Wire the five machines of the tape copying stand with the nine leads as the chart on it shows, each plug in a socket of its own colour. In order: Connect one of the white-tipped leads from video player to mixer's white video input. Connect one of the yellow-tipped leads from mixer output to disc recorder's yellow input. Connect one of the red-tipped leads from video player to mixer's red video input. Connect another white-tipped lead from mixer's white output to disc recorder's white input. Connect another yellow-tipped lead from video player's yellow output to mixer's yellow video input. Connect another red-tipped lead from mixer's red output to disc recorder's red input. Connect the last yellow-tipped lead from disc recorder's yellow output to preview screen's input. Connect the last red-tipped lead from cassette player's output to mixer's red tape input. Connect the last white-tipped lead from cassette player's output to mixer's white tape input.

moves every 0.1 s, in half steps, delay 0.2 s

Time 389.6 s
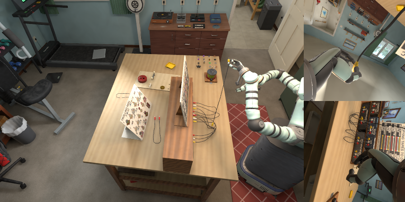C549 R682808539464575555416500446010t515524591i514556592m505537562e779789562 L624698507414474543455500410003t515472590i516452591m506462553e649745403

R501502499 L531502546
L531502543
L531502543
L529502544
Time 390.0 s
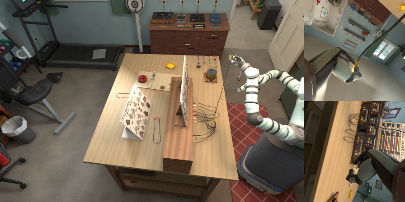C549 R682808539464575555416500446010t515524591i514556592m505537562e779789562 L630698518414474543455500410003t515472590i516452591m506462553e651744413

L529504544
L532504544
L531504543
L527508536
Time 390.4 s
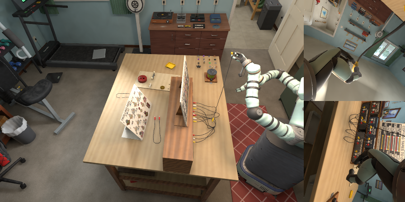C549 R682808539464575555416500446010t515524591i514556592m505537562e779789562 L636698528414474543455500410003t515472590i516452591m506462553e654744424

L521514527
R500500497500502500500 L514520517
L508524509
L503522500
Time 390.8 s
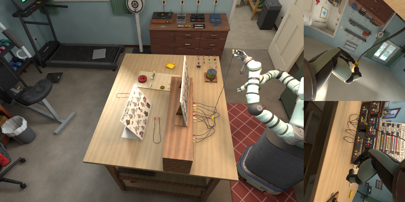C549 R682808539465575555416500446010t515524591i514556592m505537562e779789562 L641700536414474543455500410003t515472590i516452591m506462553e659744432

L501518496
L501514496
L501514496
L503518494
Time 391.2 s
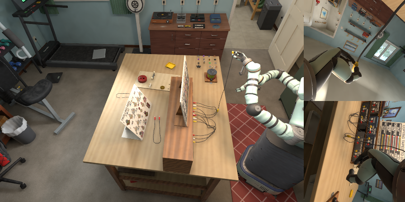C549 R682808539465575556415500447010t515524591i514556592m505537562e779789562 L641704537414474543455500410003t515472590i516452591m506462553e658747433

L502526490500500497500
L502538482499500496500
L500548472497500494500e479516470
L500556458496500493500t500496499e474522462
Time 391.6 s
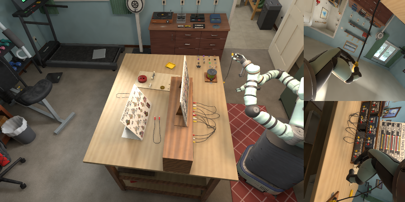C549 R682808539465575556416500447010t515524591i514556592m505537562e779789562 L642709536413475543455500411003t515472590i516452591m506462553e656749432

L502564448494500489500t500495498i501505497e471526453
L499570445492500483500t500494497i501506496e474526453
L498574443489500480500t501493497i501507496e476524450
L498576443488500476500t501492497i501508496e479520447
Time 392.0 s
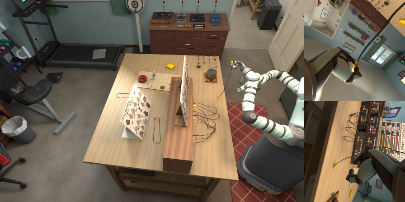C549 R682808539465575556416500446010t515524591i514556592m505537562e779789562 L642723527412483544455500411003t515472590i516452591m506462553e650755424

L495580443486500472500t501491496i502509495e484516449
R501502499 L493582445485500470500e486512446
L493582445485500470500t501490496i502510495
L493586445485500470500
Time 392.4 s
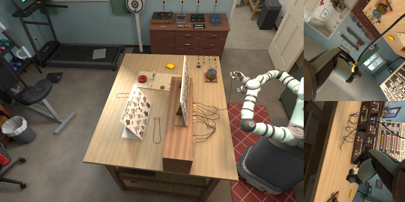C549 R682808539465575556416500446010t515524591i514556592m505537562e779789562 L641740515411504545455500411002t515472590i516452591m506462553e645760412

L493584445485500470500
L495584443483500469500
L495584443483500469500
L493582445483500469500
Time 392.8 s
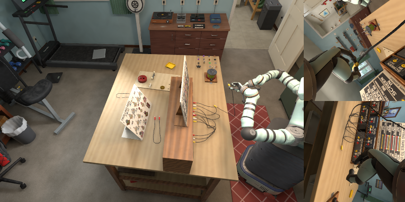C549 R682808539465575556416500446010t515524591i514556592m505537562e779789562 L639760503415528544455500411001t514471590i520453592m506462553e643764398

L493582445483500469500
L493584445485500470500
L493582448485500470500t503491495i497510493
L495576452485500473500
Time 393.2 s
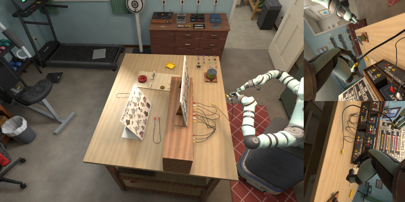C549 R682808539465575556416500446010t515524591i514556592m505537562e779789562 L638779490424552539454500411001t514471590i520453592m506462553e643767385

L496564459487500479500
L497546469492500483500
L500530480494500489500t504492497i495508494
L502514490t503495499i494505497
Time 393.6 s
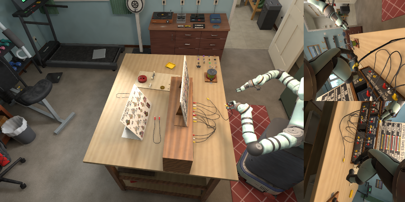C549 R682808539465575556416500446010t515524591i514556592m505537562e779789562 L637795480435568533454500411001t514471590i522454591m506462553e645770374

L503504497499500499500t503496499i495504498
L503502500
Li500504498
hold
